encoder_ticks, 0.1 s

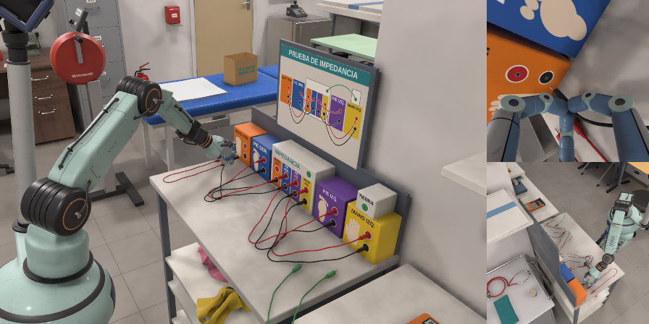R joints -36 48 78 96 -28 104, 644 362 900, 73 2 -68, -68 -3 -73, 2, tips 0 -9 130, 9 3 133, -9 3 133. Torso joints 258. Camera -59 -963 1677, 44 77 -47, 87 -49 1
1638,2597,2938,3139,1730,3229,2,0,-9,130,9,3,133,-9,3,133,258

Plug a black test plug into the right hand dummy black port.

1639,2602,2933,3133,1728,3234,0,0,-8,130,3,2,129,-2,1,129,258
